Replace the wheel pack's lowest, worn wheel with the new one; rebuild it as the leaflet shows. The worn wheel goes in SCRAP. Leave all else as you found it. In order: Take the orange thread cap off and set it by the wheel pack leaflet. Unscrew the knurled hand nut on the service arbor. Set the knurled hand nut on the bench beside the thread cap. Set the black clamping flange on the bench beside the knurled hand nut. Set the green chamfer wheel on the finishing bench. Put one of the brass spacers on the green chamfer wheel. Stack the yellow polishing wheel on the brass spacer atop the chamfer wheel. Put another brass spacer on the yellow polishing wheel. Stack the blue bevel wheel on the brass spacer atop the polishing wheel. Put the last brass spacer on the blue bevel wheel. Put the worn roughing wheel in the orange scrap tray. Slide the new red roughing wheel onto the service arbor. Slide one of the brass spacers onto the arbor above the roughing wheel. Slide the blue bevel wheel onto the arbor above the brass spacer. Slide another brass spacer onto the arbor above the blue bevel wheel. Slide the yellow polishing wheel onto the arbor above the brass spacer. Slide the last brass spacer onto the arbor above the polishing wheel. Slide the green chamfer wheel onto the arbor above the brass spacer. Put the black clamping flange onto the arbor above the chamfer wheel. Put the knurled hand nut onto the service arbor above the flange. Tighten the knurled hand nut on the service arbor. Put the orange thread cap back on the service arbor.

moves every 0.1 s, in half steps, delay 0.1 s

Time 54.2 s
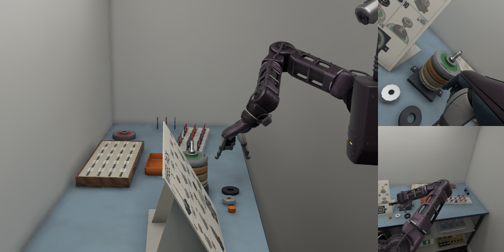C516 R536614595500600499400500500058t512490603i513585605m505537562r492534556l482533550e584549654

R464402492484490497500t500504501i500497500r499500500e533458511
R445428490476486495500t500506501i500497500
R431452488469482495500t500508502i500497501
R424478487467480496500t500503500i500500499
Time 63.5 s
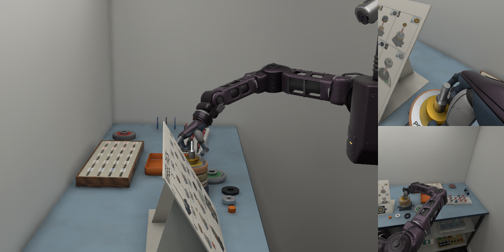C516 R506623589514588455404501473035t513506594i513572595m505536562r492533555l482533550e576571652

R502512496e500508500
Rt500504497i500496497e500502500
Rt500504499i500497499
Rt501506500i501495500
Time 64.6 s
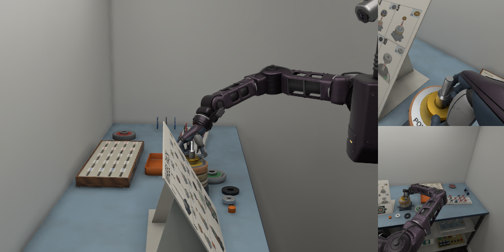C516 R506624589514588455404501473024t513514590i513564591m505537559r492533553l482533548e576572652

R501484498t501504499i501496499r500500498l500500498
R501466498m500500497r500500498l500500498
R504440497r500500498
R504420497r500501498l500501499
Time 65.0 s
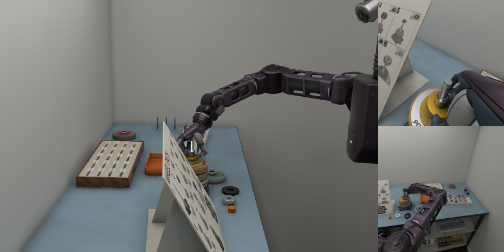C516 R506619589514588455404501473024t513514590i514565592m505537556r492533551l482533545e577569652

R504408500e511454505
R507410508500502500500i500495499m500501499l500501499e514452507
R518434528500506500500t500505499i500494498r500501499l500501499e527462522
R530456549500512500500t500506499i501493498m500501498
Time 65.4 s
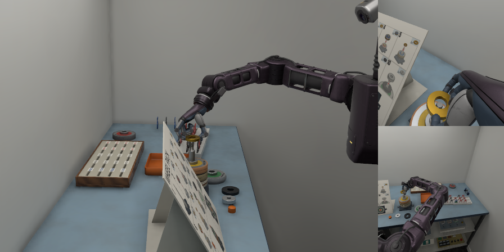C516 R506605590513588455403501474024t513514590i513565592m505537555r492534549l482534545e580561654

R545480578500520500500t500507499i501492498r500501498l500501499
R555494594500524500500t500508499i501491498
R560510603500526500500l500500499
R558524598500524500500t501509498r500501499e587512558
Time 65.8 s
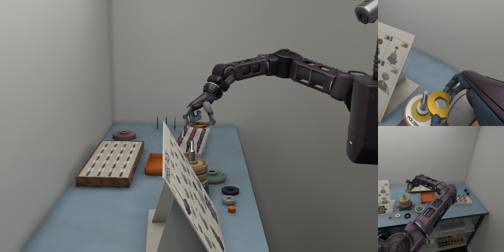C516 R515601605507588454401500487024t513514591i513564591m505538553r492535548l482535543e594560666

R548552582500520500500e574522545
R536580561501514498500e550528530
R522604534501508498500
R509614513
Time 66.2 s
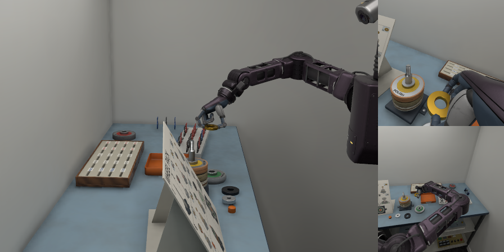C516 R523615621501588453400501500024t513514591i513564592m505538553r492536547l482535543e604565673

R504616502
R501606498
R501580498
R503552499
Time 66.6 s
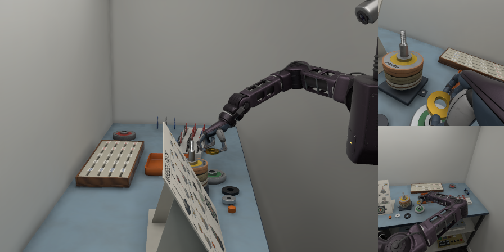C516 R523635621501588453400501500024t513514591i513564592m505538553r492536547l482535543e601573672

R503524499
hold
hold
hold
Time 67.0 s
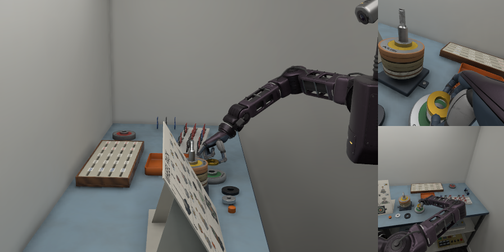C516 R523639622501588453400501500024t513514591i513564592m505538553r492536547l482535543e601575672

R501506494
R501514494e493500497
R501524494
R500528496
R502526496
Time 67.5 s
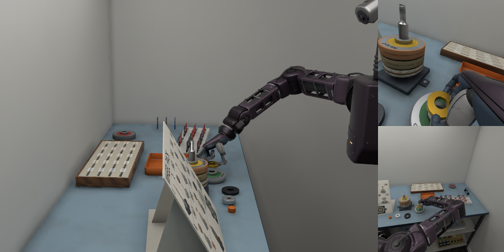C516 R523642621501588453400501500024t513514591i513564592m505538553r492536547l482535543e599576671

R503518499t500506499i501493498
R501508498t500502500i500497500
R501504498t500499500i500501500
Rt499497500i500503500
